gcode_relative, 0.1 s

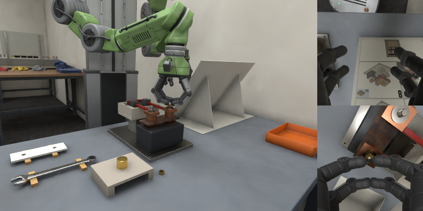R 444 51 124, 1 -1 -100, -69 -72 0, 7, tips 18 -12 130, 18 12 131, -18 6 129, -18 -6 129. L 249 191 168, 0 -1 -100, -20 98 -1, 72, tips 18 44 146, 18 -44 147, -18 -44 147, -18 44 147. Base. Camera 948 -262 271, -86 45 -25, 46 89 5

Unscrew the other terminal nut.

T1 G91 G1 X-1.4 Y-3.8 Z0.0 A0.3 B0.3 C12.5 S0.0
T2 G91 G1 X0.0 Y0.0 Z0.0 A0.0 B0.0 C0.0 S72.5
